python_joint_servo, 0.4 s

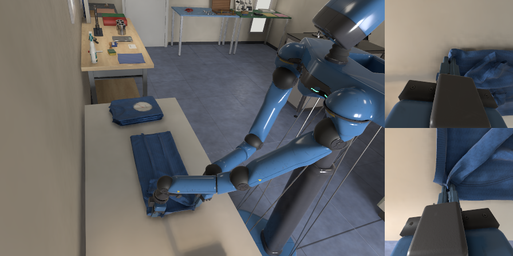R joints -40 12 81 -6 -80 13, 463 75 19, 25 7 -97, 45 -89 5, 7. L joints -8 37 42 0 -67 15, 671 131 18, 21 -3 -98, 12 -99 5, 5. Torso joints 737. Base. Camera 640 822 1061, -11 -79 -60, -99 7 10
right.servo_j([-0.698, 0.205, 1.421, -0.107, -1.391, 0.233])
right.gripper.move(0.007)
left.servo_j([-0.142, 0.641, 0.739, -0.003, -1.172, 0.269])
left.gripper.move(0.005)
torso.move(0.737)
base.move(0.000, 0.000, 0.000)

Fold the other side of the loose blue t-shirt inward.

right.servo_j([-0.701, 0.201, 1.457, -0.114, -1.431, 0.241])
right.gripper.move(0.006)
left.servo_j([-0.138, 0.615, 0.818, 0.009, -1.218, 0.263])
left.gripper.move(0.000)
